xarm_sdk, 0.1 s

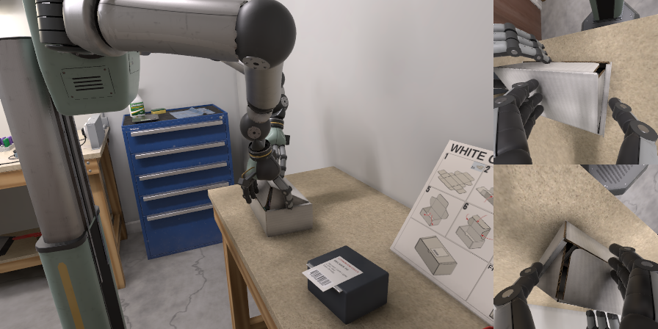R 448 -82 960, 16 21 -96, -68 73 5, 103, tips 0 -61 145, 23 59 147, 0 59 147, -23 63 146. L 486 59 981, -25 -40 -89, -3 92 -40, 104, tips 0 62 145, 23 -64 146, 0 -60 147, -23 -60 147. Base. Camera 252 -929 1367, 15 93 -33, 98 -19 -7
right.set_servo_cartesian([448.0, -82.3, 960.1, 177.3, 15.1, -137.8])
right.set_gripper_position(692)
right.move_thumb(0.0, -61.3, 144.9)
right.move_index(23.0, 59.0, 147.1)
right.move_middle(0.0, 59.1, 147.2)
right.move_ring(-23.0, 63.4, 146.1)
left.set_servo_cartesian([486.0, 58.6, 981.3, -155.6, -13.7, 175.7])
left.set_gripper_position(701)
left.move_thumb(0.0, 62.1, 145.1)
left.move_index(23.0, -63.7, 145.8)
left.move_middle(0.0, -59.7, 146.6)
left.move_ring(-23.0, -59.7, 146.7)
base.move(0.0, 0.0, 0.0)

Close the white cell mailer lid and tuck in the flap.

right.set_servo_cartesian([442.2, -84.8, 958.5, 179.2, 15.2, -137.3])
right.set_gripper_position(700)
right.move_thumb(0.0, -62.0, 144.9)
right.move_index(23.0, 58.7, 147.1)
right.move_middle(0.0, 59.1, 147.1)
right.move_ring(-23.0, 62.9, 146.6)
left.set_servo_cartesian([477.7, 58.9, 973.9, -164.8, -10.7, 175.6])
left.set_gripper_position(704)
left.move_thumb(0.0, 61.9, 145.4)
left.move_index(23.0, -59.7, 146.9)
left.move_middle(0.0, -60.2, 146.5)
left.move_ring(-23.0, -60.4, 146.6)
base.move(0.0, 0.1, 0.0)
